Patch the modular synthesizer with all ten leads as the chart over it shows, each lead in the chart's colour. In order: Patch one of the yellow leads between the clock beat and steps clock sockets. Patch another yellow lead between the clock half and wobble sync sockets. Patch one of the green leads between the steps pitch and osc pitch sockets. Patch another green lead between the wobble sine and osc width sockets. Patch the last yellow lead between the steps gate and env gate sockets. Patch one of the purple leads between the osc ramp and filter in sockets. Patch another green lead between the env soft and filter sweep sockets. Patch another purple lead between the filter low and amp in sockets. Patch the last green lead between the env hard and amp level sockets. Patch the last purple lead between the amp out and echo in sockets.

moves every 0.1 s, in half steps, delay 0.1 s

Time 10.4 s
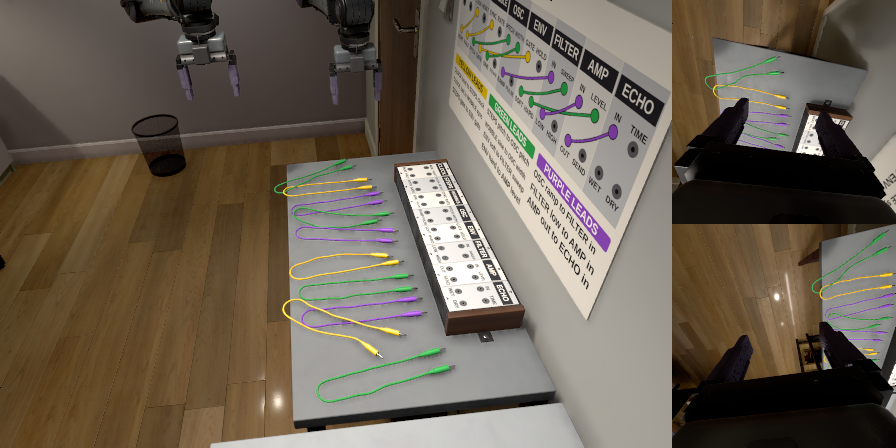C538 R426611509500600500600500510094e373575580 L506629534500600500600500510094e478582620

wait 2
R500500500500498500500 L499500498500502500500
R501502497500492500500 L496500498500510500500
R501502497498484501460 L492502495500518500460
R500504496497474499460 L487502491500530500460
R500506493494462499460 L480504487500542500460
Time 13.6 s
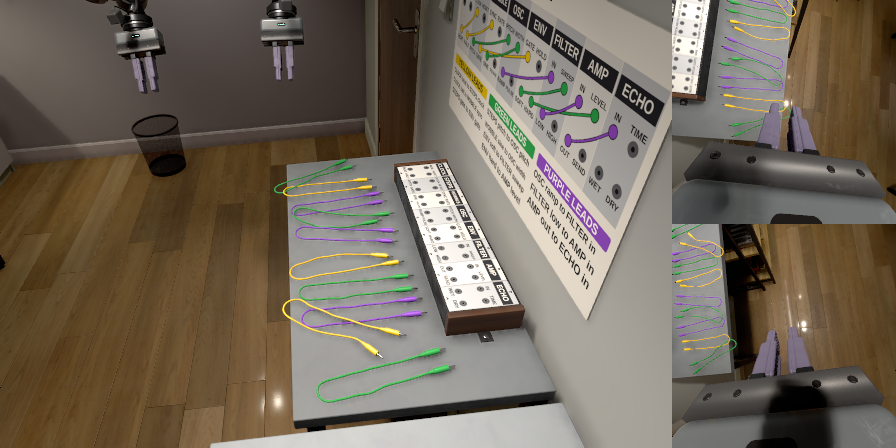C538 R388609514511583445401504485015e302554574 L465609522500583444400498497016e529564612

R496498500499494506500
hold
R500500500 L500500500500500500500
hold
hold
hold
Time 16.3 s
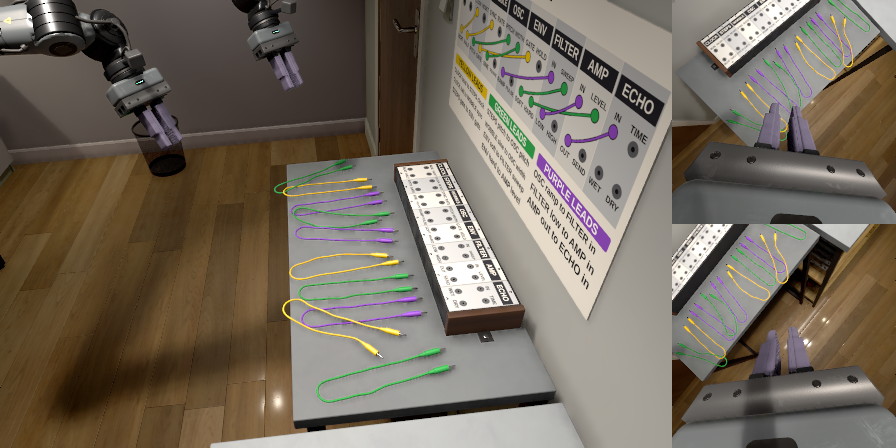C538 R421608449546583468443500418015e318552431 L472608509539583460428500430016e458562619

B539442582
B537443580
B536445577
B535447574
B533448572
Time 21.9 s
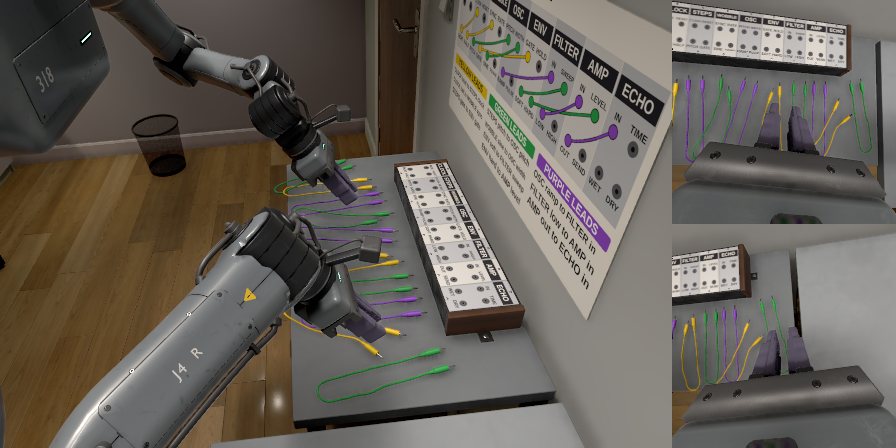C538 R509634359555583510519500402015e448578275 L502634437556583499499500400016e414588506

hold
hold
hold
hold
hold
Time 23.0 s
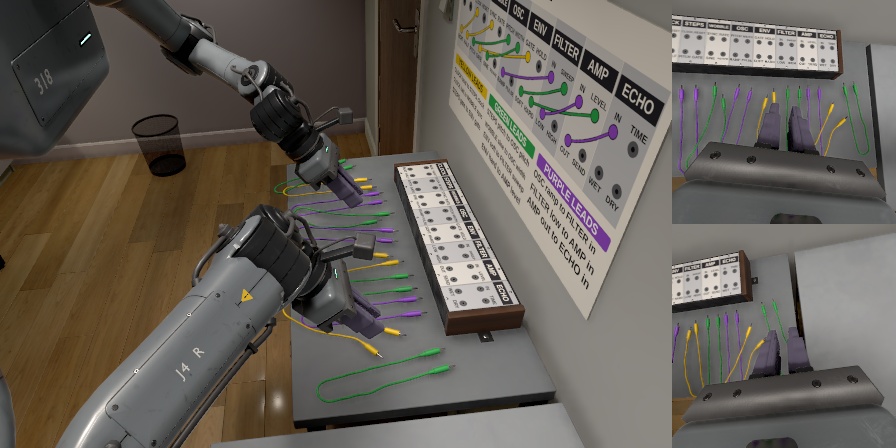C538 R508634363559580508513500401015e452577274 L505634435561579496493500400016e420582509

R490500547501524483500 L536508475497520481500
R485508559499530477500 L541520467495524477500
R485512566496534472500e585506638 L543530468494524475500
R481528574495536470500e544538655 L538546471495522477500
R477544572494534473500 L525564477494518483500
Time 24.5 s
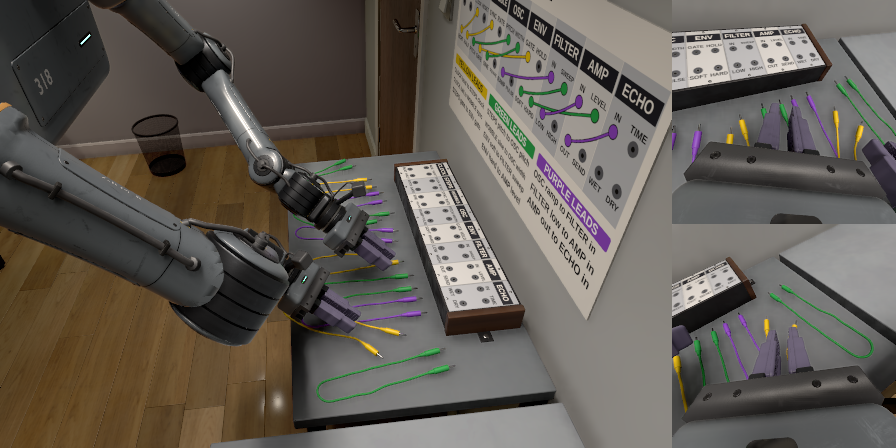C538 R501670390581550469465500406015e470587337 L519664424576559472466500406016e427588500

hold
hold
hold
R503500498500500500505
R508500495
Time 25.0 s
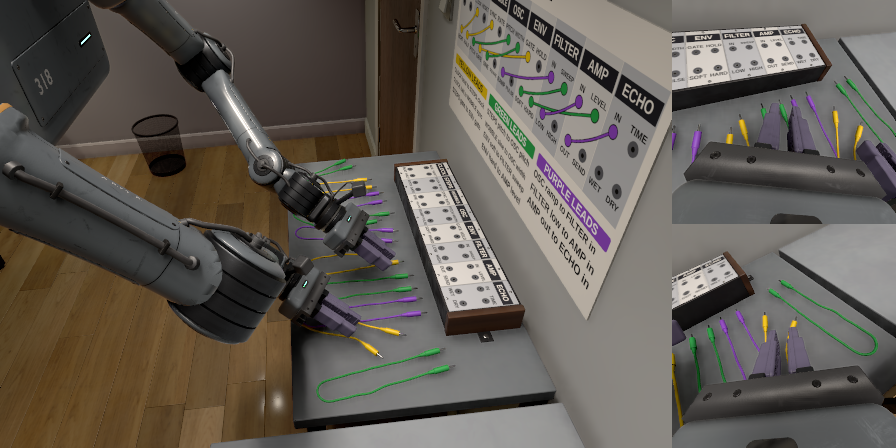C538 R501671390581551470465500406015e470587337 L519664424576559472466500406016e427588500

R515504490500498500500
R520510490
R520518490
R518524491
R510526494500498500500
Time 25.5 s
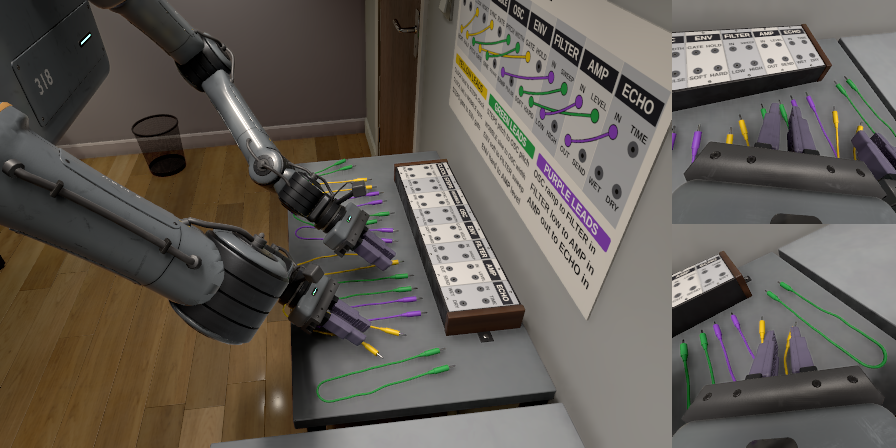C538 R506674388581550470466500406020e470586337 L519664424576559472466500406016e427588500

R503522498
R500514500
R500508500
hold
R500506500501500502479
L500500500
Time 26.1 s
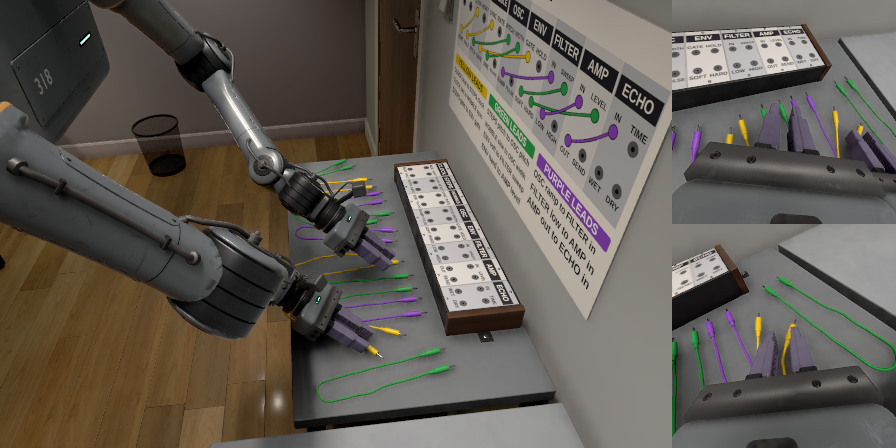C538 R507678387582550471466500406020e469587339 L519664424576559472466500406016e427588500

hold
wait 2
R499506498
hold
hold
R499496498
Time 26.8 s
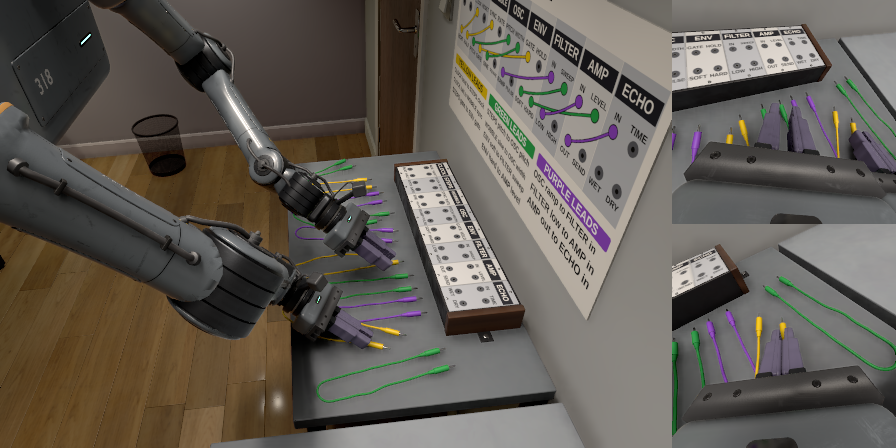C538 R507678388582550471466500406005e469587339 L519664424576559472466500406016e427588500

R498484497
R499462491499500503500
R495444482502500506500
R488440458504500514500
R481444436507500519500
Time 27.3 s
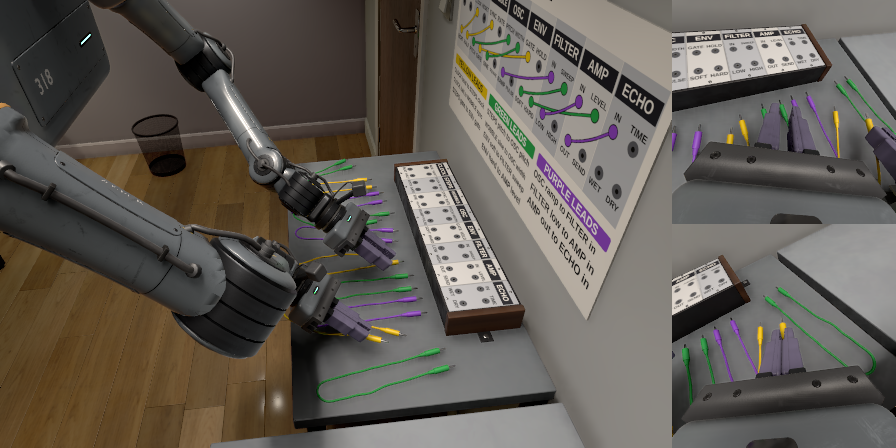C538 R505668385579554472467500406005e473584331 L519664424576559472466500406016e427588500

R478458424508502523500
R477476422509502525500 L499500498
R473492425508500523500 L497500492499498498500
R475500431507500522500 L494500480499494498500
R483504451505500516500 L489500457498488497500
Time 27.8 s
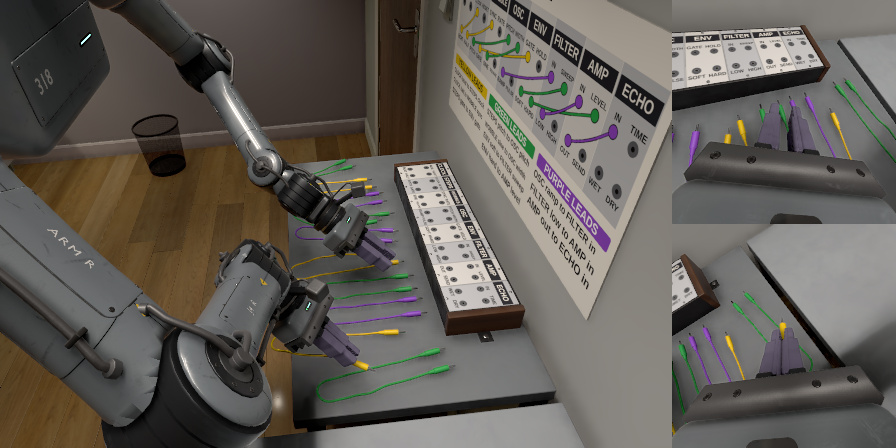C538 R499661364565572477466500406005e471580300 L519664423577558473467500406016e427589499

R492504472504500510500 L484500434498480494500
R498500489 L481504422497476492500
R498500497 L482508419499476491500
L481518422500476493500
L483522428500478493500
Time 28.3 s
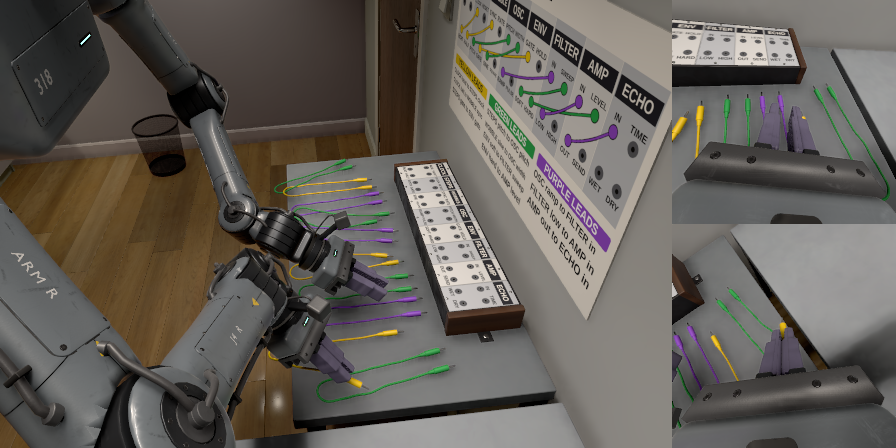C538 R497661359560577478466500406005e466579290 L515665404584553487485500401016e426600480

L486526448500484496500
L492526472501490497500
L497520492
L499512498
L501506502
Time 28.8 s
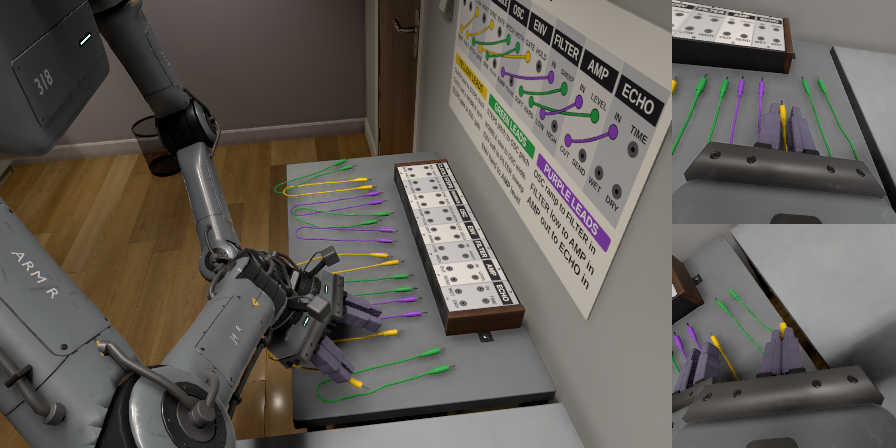C538 R497661359560577478466500406005e466579290 L512671394586550497496500400016e424605459

hold
hold
L502502499
L505504497
L507510496500498500500
L507518496
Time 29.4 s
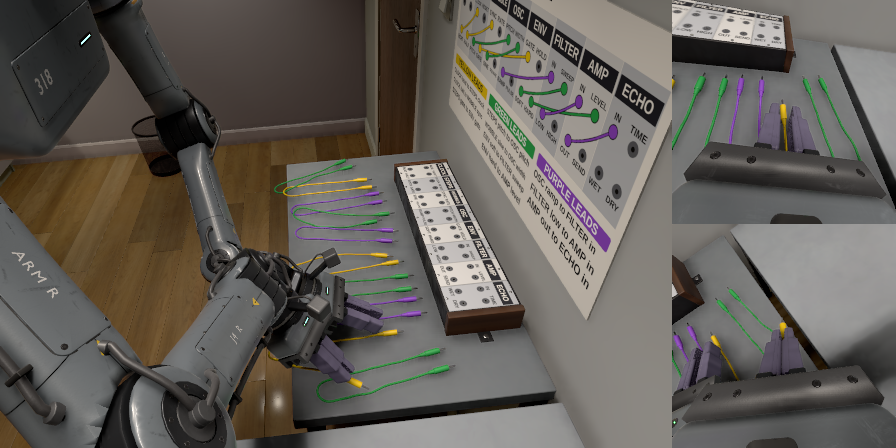C538 R497661359560577478466500406005e466579290 L513672394586550497496500400016e425605458

L504522495500498500500
L503522498
L502516499
L502510499
hold
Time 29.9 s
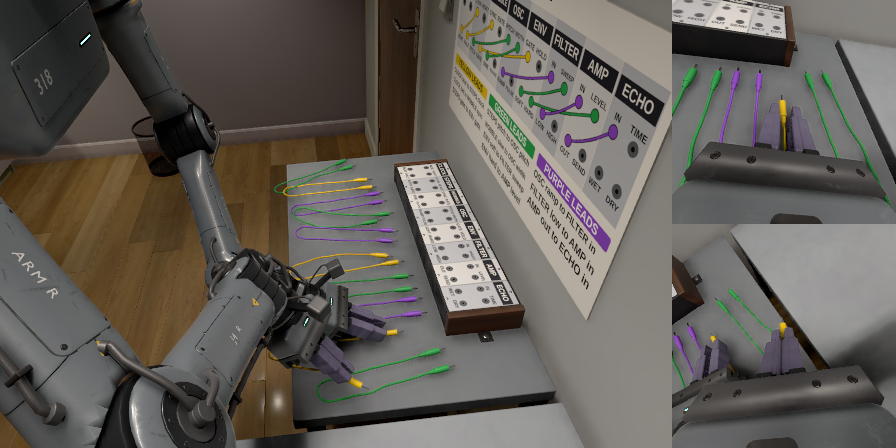C538 R497661359560577478466500406005e466579290 L514678393586550498497500400016e425605452

hold
L500502500500500500484
hold
hold
hold
L500502500
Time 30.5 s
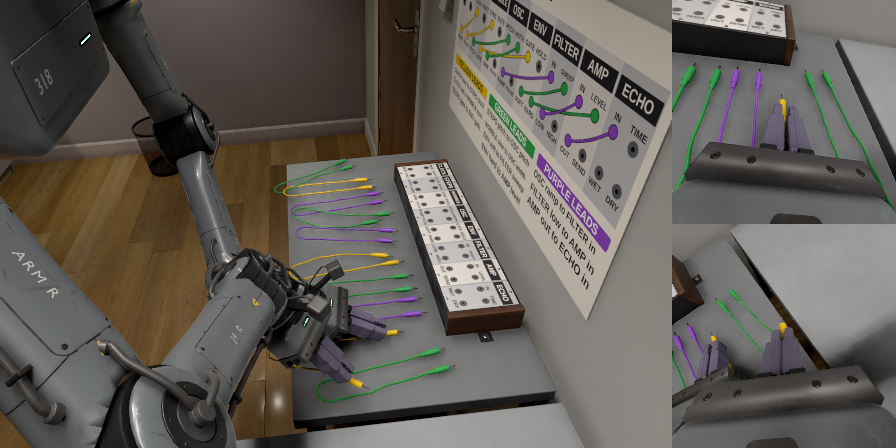C538 R497661359560577478466500406005e466579290 L514678393587550498498500400006e425605452

hold
hold
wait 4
Re501504509
hold
Re501508513
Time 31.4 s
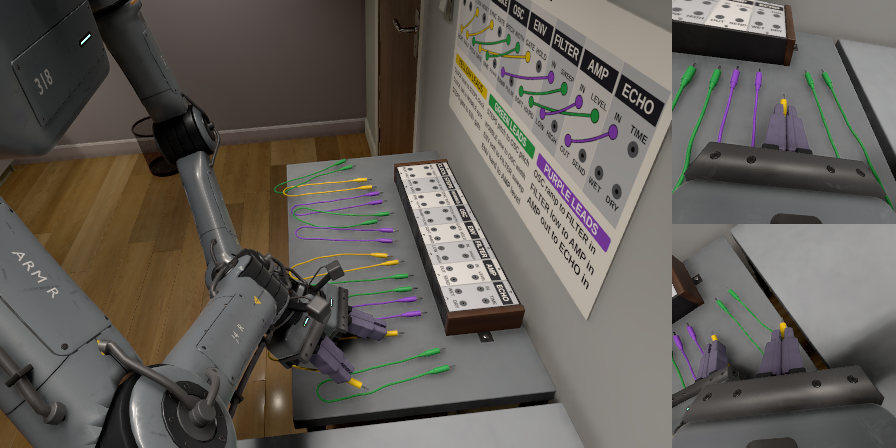C538 R497661359560577478466500406005e466579291 L514678393587550498498500400005e425605452

Re501512516
Re502510518
Re501510516
Re503510519
Re504510521
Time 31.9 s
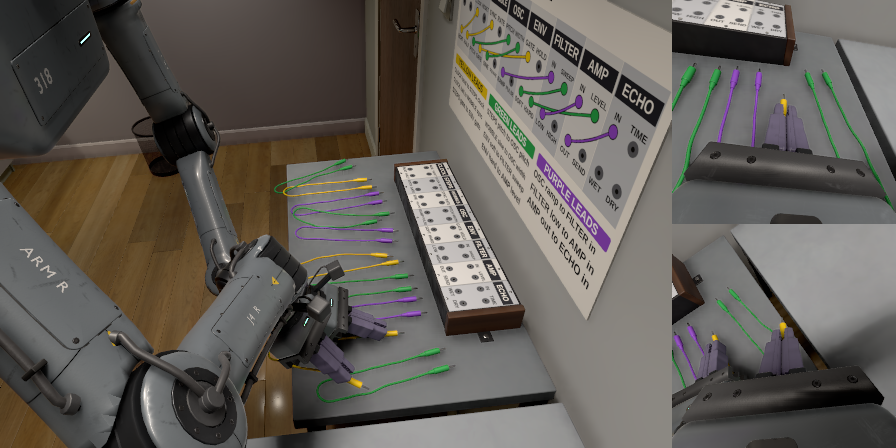C538 R497661359560577478466500406005e467581296 L514678393587550498498500400005e425605452

Re504508521
hold
hold
hold
hold
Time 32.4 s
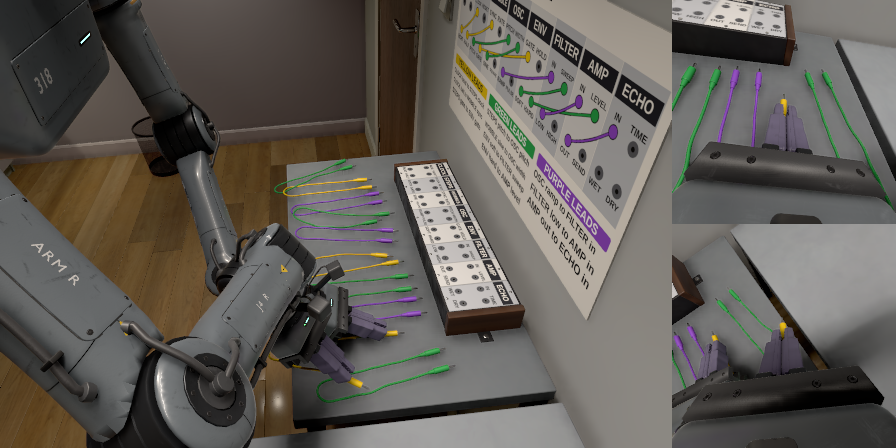C538 R497661359560577478466500406005e468582299 L514678393587550498498500400005e425605452

hold
Re499496487
Re495494477
Re497492476
Re499490477
hold
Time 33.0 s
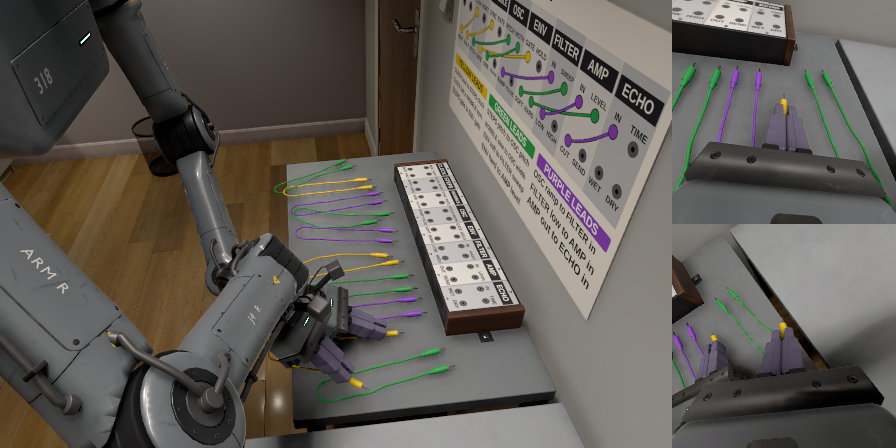C538 R497661359560577478466499406005e466581294 L514678393587550498498500400005e425605452

Re501490483
hold
Re500490486
hold
hold
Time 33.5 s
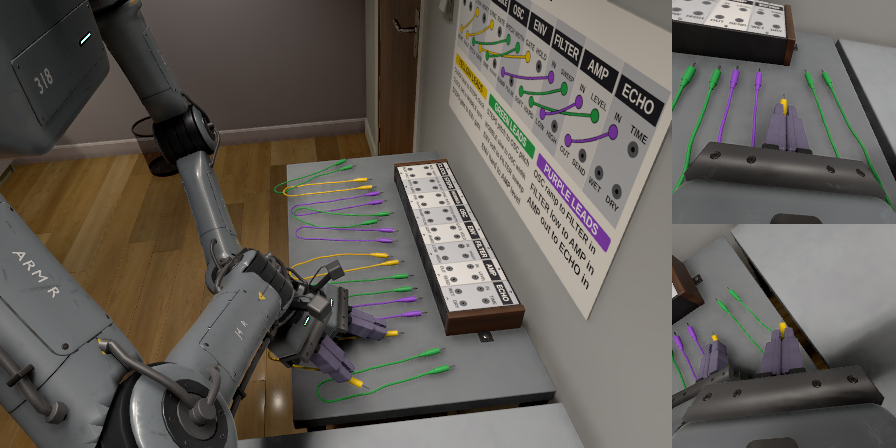C538 R497661359560577478466499406005e466579291 L514678393587550498498500400005e425605452

hold
hold
hold
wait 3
Re502506506
Re502508515
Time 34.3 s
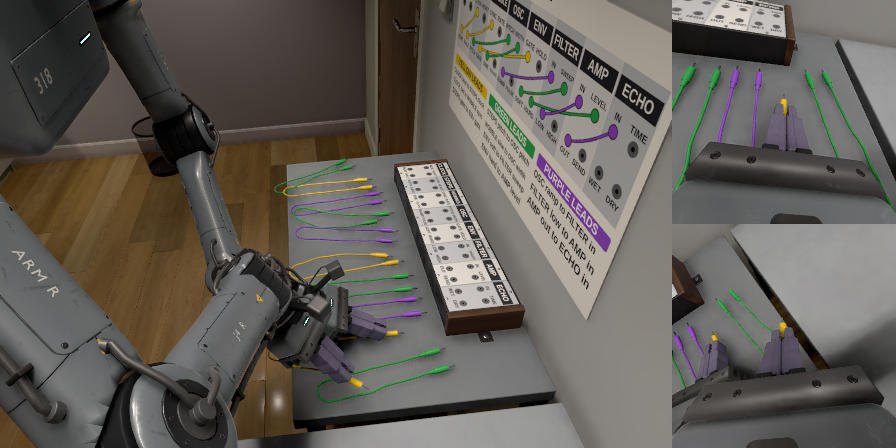C538 R497661359560577478466500406005e466579291 L514678393587550498498500400005e425605452

Re501510516
Re495514515
Re495514518
Re493516519
Re490516518
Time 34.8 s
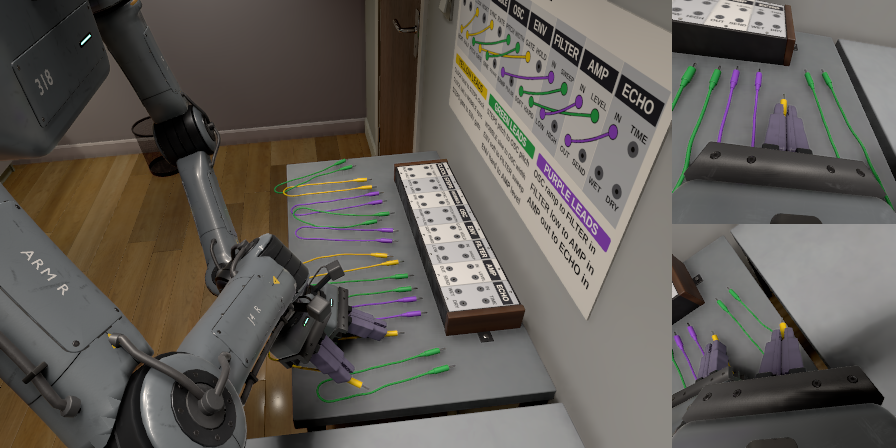C538 R497661359560577478466500406005e466582295 L514678393587550498498500400005e425605452

R499498498e492512517 L500494500
R500492500500498500500e498508515 L500484500
R503480501501488497500e510486496 L499460503499502503500
R502470496500478496500e518466479 L499436503500504507500e507490552
R503462498500466496500e577392472 L500422504500506512500e510486560
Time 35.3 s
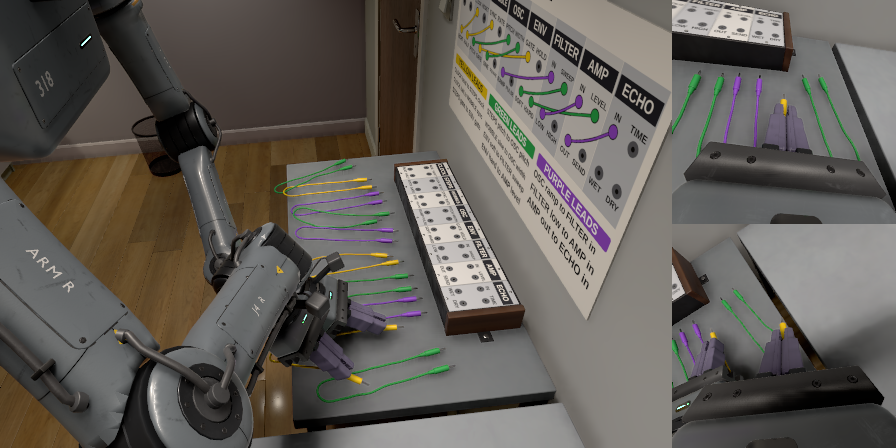C538 R497657359563576483474500403005e469580295 L514669393585553497496500400005e426605460

R504458500500454496500e612334490 L500416507501508516500
R507454493498448494500e623308529 L500414507502508518500
R506454494500448493500e583338530 L498418508502508518500e506492525
R504460495500450493500e425524389 L495432508501508516500e509488540
R501460490502446492500e311610307 L493452507500510514500e520482542
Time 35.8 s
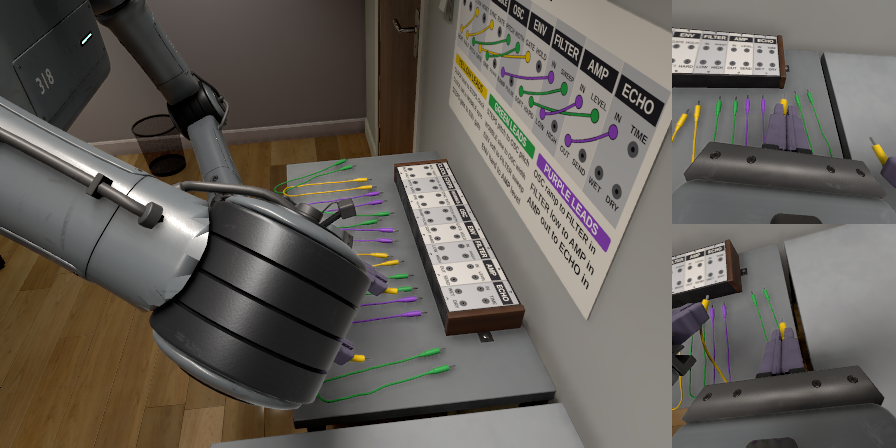C538 R496649361565575507510501401005e487550293 L513647395575566491488500401005e428601473

R518452479504450483500e301602318 L497472507502506511500e518484529
R541444460501458471500 L499490503502502506500e511490514
R546454442495472470500 Le506496506
hold
R509496492
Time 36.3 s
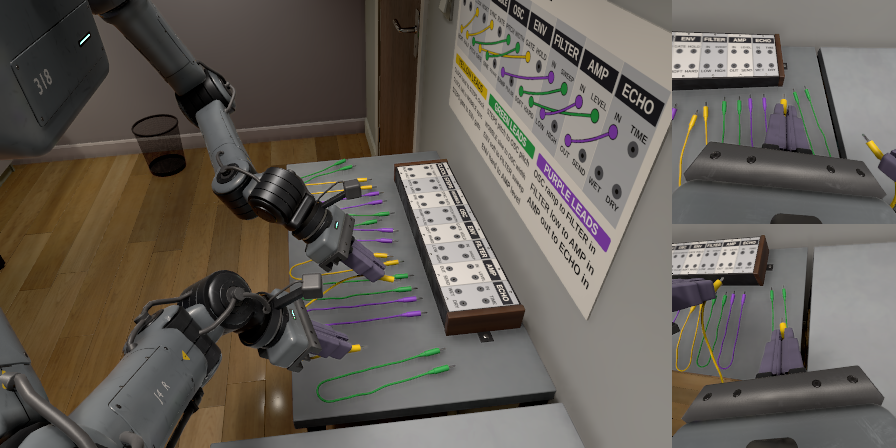C538 R498643358566571524534500406005e463562270 L512644395571570490485500401005e431599477

hold
hold
hold
hold
hold
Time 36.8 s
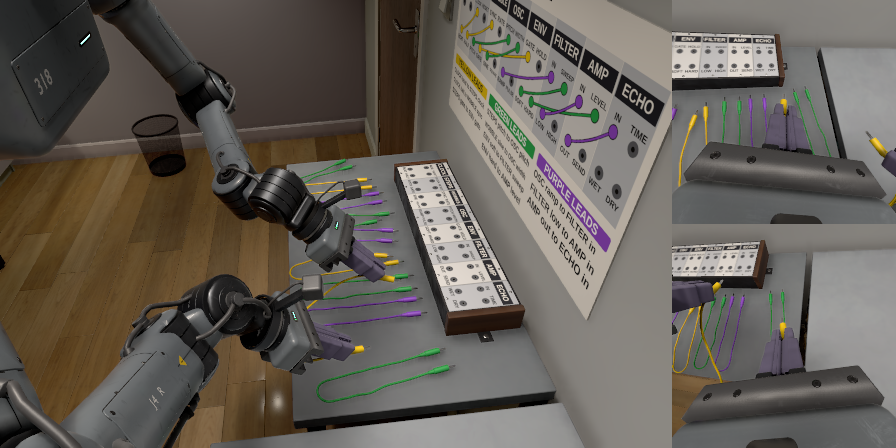C538 R498643359567570525534500406005e462562269 L512644396571570490486500401005e431599477

hold
hold
B500503500
B501511500
B501520500
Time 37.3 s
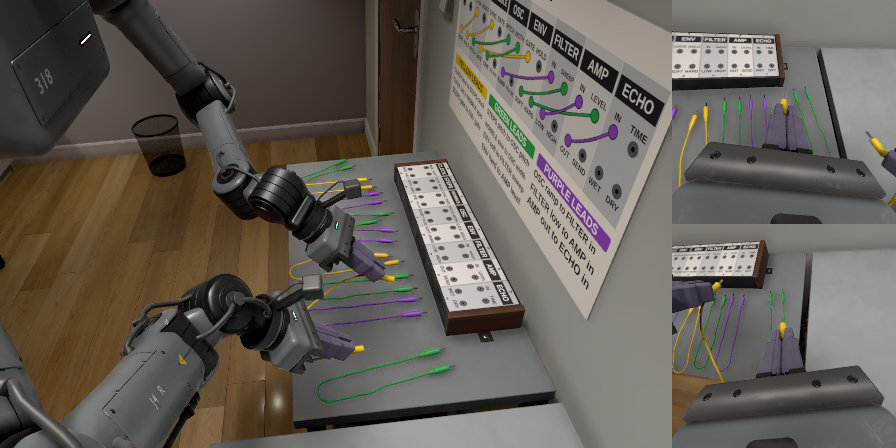C538 R498643359567570524534500406005e462562270 L512644396571570490486500401005e431599478

B502530500
B502539500
B503547500
B503553500
B503559500
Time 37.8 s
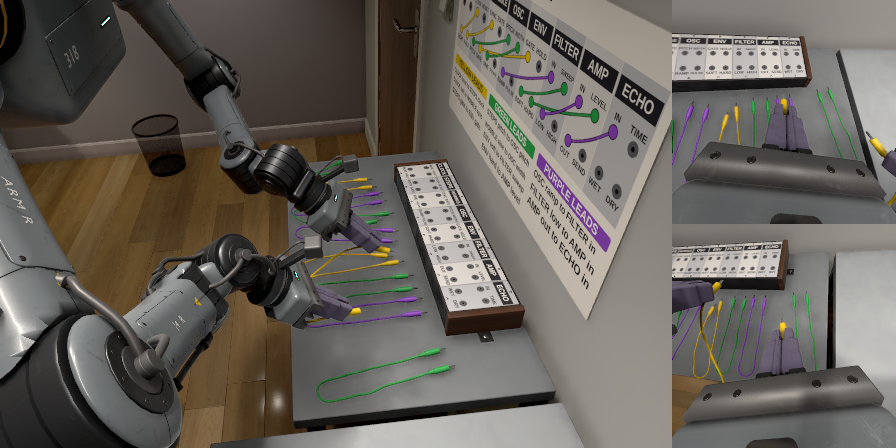C538 R497643380567570524534500406005e461562288 L512644417571570490486500401005e431599496

B504563500
B504565500
B504566501
B504565501
B504563500
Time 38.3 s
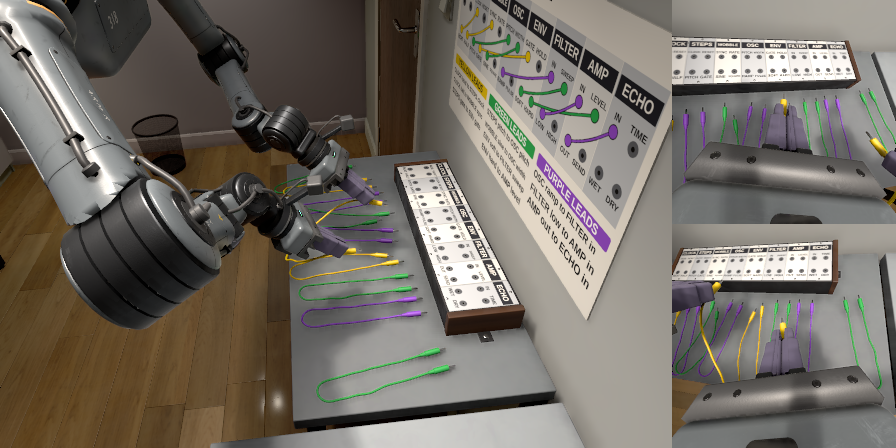C538 R496643416567570525534500406005e460562323 L511644453571570490486500401005e429599531

B504561500
B503556500
B503549500
B503542500
B502534500
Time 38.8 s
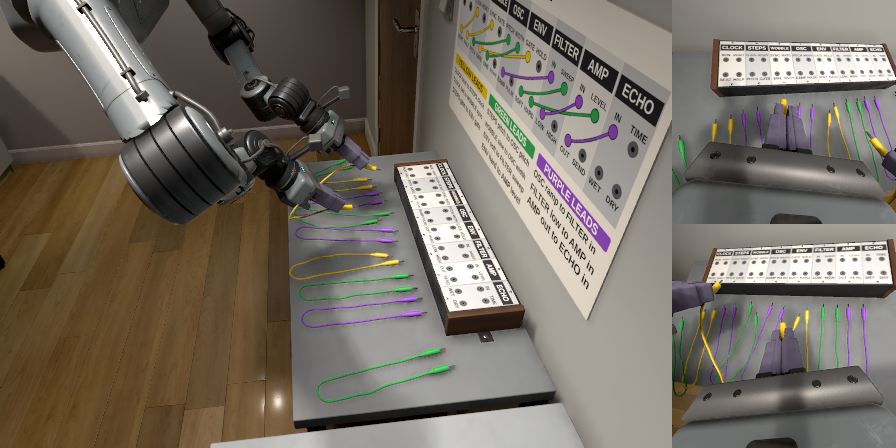C538 R496643450567570525534500406005e460562360 L510644487571570490486500401005e428599568

B501525500
B501515500
B500506500
hold
hold
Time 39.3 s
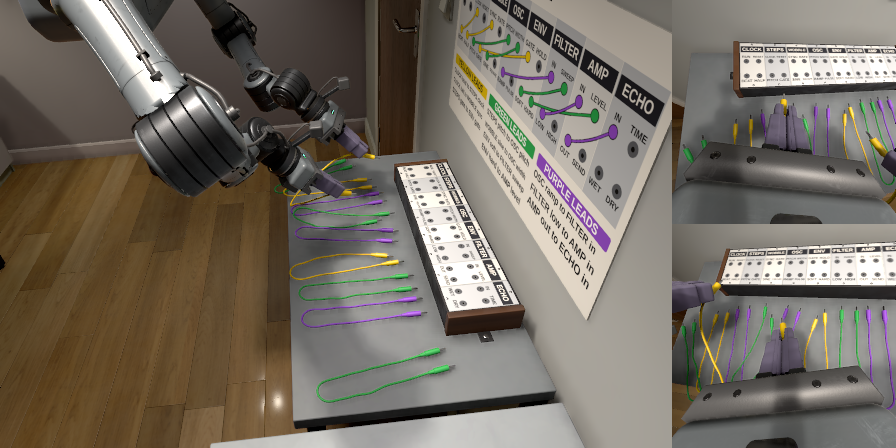C538 R495643457567570525534500406005e459562368 L510643494571570490486500401005e428599576

hold
hold
hold
hold
R500494500 L499494503
R500488500501500502500 L500484507499502498500
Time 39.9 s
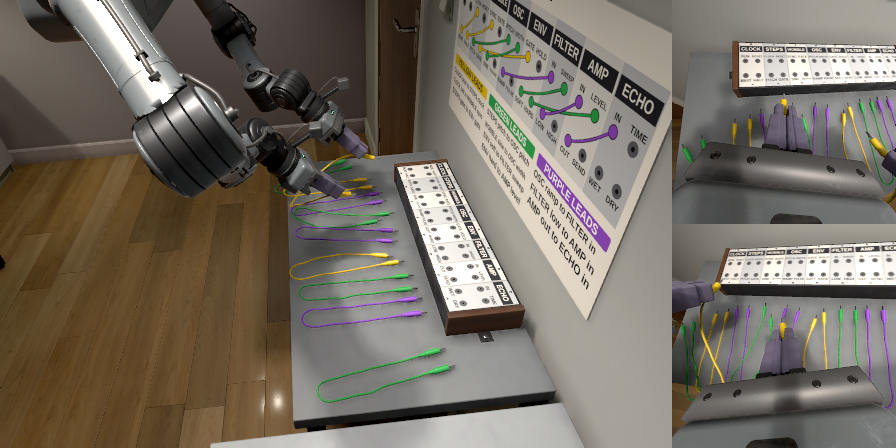C538 R495643457567570525534500406005e459562368 L509644494571570490486500401005e428599575

R503482501505504504500 L501470513498504497500
R507478500509508506500 L501458521494504494500
R513480501516516511500 L505452530486502492500
R518484503525526517500 L509454540476498492500
R524490504535536521500 L516464547462492496500
